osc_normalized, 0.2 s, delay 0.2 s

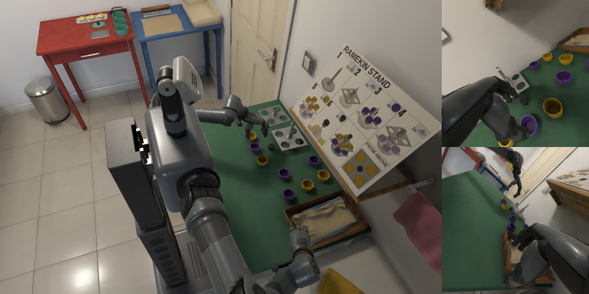R 377 -293 96, 21 18 -96, 39 89 25, 58, tips 17 10 124, 27 84 125, 6 84 124, -16 84 121. L 436 235 122, 4 -14 -99, -100 4 -4, 64, tips 16 -7 124, 27 -87 125, 6 -87 124, -16 -87 121. Base. Camera 5 -607 1148, 18 62 -77, 95 -30 -1

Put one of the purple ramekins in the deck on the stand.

[0.000, 0.000, 0.000, 0.000, 0.000, 0.000, -0.21, 0.000, 0.000, 0.000, 0.000, 0.000, 0.000, 0.000, 0.000, 0.000, 0.000, 0.000, 0.000, 0.007, 0.004, -0.159, 0.000, 0.000, 0.000, -0.37, 0.000, 0.000, 0.000, 0.000, 0.000, 0.000, 0.000, 0.000, 0.000, 0.000, 0.000, 0.000, 0.000, 0.000, 0.000]
